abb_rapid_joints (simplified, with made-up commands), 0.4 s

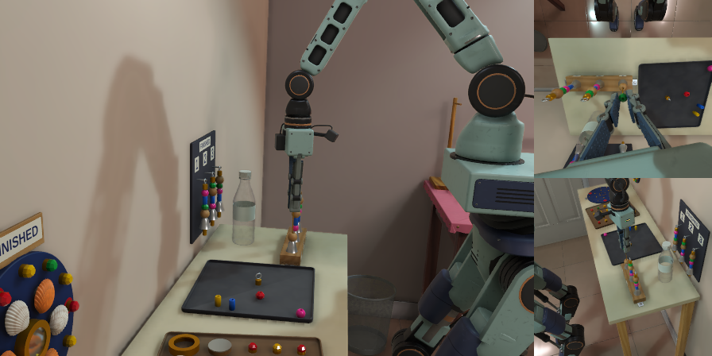R joints 14 33 10 119 -11 29 -11, 445 -39 151, 0 0 -100, -26 97 0, 17. Torso joints 390. Base. Camera 341 1151 499, 14 -96 -24, -99 -15 4
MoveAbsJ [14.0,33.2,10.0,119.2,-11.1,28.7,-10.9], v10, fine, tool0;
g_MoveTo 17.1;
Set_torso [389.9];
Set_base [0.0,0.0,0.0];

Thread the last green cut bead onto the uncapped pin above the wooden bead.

MoveAbsJ [12.0,39.8,7.7,118.8,-12.7,22.3,-9.5], v150, fine, tool0;
g_MoveTo 0.2;
Set_base [-0.1,-0.1,0.0];
